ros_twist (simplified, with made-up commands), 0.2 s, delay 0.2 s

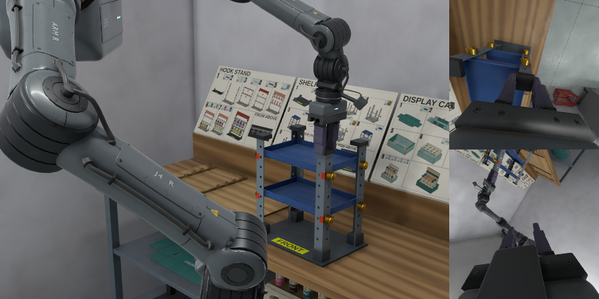R 312 -283 340, -2 100 0, -73 -1 -68, 38. L 565 259 319, -3 3 -100, -75 -66 0, 34. Base. Camera 317 -1215 754, -1 96 -28, 100 0 -1

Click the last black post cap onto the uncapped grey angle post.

right_twist: {linear: {x: 0.000, y: 0.000, z: 0.000}, angular: {x: 0.00, y: 0.00, z: 0.00}}
right_gripper: {position: 0.038}
left_twist: {linear: {x: 0.004, y: -0.013, z: -0.006}, angular: {x: 0.00, y: 0.00, z: 0.00}}
left_gripper: {position: 0.000}
cmd_vel: {linear: {x: 0.000, y: 0.000}, angular: {z: 0.00}}
